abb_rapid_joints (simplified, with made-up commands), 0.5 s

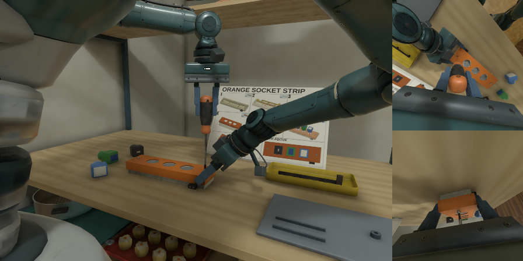R joints 53 47 -85 88 103 -37 -58, 467 -118 30, 14 67 -73, -98 20 0, 78. L joints 94 -9 -100 62 99 -82 86, 468 -114 207, -1 0 -100, -26 96 0, 33. Torso joints 462. Base. Camera -140 -244 281, 95 25 -20, 25 -97 1
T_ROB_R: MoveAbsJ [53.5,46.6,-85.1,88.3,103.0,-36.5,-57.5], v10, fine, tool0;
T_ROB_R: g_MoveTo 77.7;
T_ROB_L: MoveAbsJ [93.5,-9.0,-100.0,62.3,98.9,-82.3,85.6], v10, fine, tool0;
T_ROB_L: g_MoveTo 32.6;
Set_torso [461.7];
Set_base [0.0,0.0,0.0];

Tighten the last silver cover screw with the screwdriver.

T_ROB_R: MoveAbsJ [53.4,46.4,-85.1,88.1,102.9,-36.5,-57.4], v10, fine, tool0;
T_ROB_R: g_MoveTo 67.7;
T_ROB_L: MoveAbsJ [92.2,-10.1,-98.7,60.5,96.7,-84.2,17.5], v20, fine, tool0;
T_ROB_L: g_MoveTo 0.0;
Set_torso [462.7];
Set_base [-0.2,-0.1,0.0];
